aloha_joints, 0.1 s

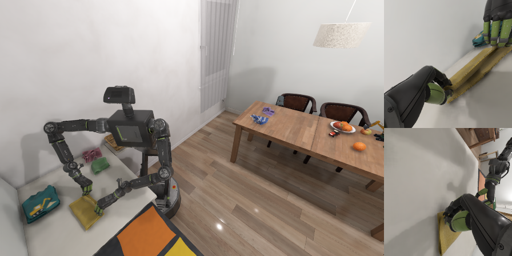R joints -63 106 12 114 -63 9 69, 348 -340 790, 51 -14 -85, -13 96 -23, 0, tips 16 47 121, 22 56 125, 3 56 125, -13 51 121, -28 53 109. L joints 47 15 -94 86 -32 -30 90, 461 -147 789, 39 -42 -82, -56 60 -57, 0, tips 16 -43 123, 22 -56 125, 4 -54 125, -13 -50 122, -27 -52 109. Torso joints 436. Base. Camera 860 539 1774, -81 -10 -58, -10 99 -4
[0.820, 0.256, -1.633, 1.500, -0.565, -0.525, 1.571, 0.00, 0.016, -0.043, 0.123, 0.022, -0.056, 0.125, 0.004, -0.054, 0.125, -0.013, -0.050, 0.122, -0.027, -0.052, 0.109, -1.107, 1.845, 0.215, 1.997, -1.091, 0.151, 1.204, 0.00, 0.016, 0.047, 0.121, 0.022, 0.056, 0.125, 0.003, 0.056, 0.125, -0.013, 0.051, 0.121, -0.028, 0.053, 0.109, 0.436, 0.000, 0.000, 0.000]

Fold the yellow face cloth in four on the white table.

[0.828, 0.250, -1.634, 1.498, -0.552, -0.527, 1.566, 0.00, 0.017, -0.057, 0.117, 0.020, -0.045, 0.121, 0.004, -0.051, 0.123, -0.013, -0.050, 0.122, -0.028, -0.053, 0.109, -1.097, 1.839, 0.210, 1.997, -1.093, 0.160, 1.202, 0.00, 0.017, 0.057, 0.117, 0.020, 0.046, 0.121, 0.004, 0.052, 0.123, -0.013, 0.052, 0.121, -0.027, 0.054, 0.109, 0.436, 0.000, 0.000, 0.000]
